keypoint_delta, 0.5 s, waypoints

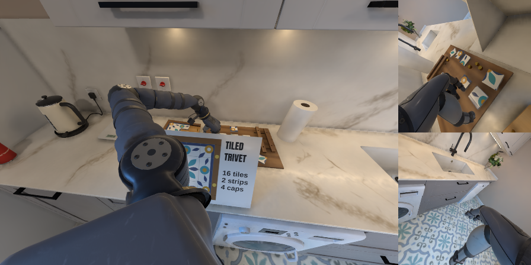R 521 323 -330, 0 100 0, 91 0 41, 96, tips 15 -12 123, 21 106 124, 4 106 125, -13 107 122, -28 104 102. L 68 539 540, -5 99 14, -91 -11 40, 35, tips 15 -12 124, 15 -81 126, 7 -43 74, -10 -40 66, -21 -39 59. Base. Head 66 43. Camera 601, 0 68 73, 100 0 0

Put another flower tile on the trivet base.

R500500500 L679499430510506484510498464t500500500i500500500m500500500r500500500l500500500 B500500500
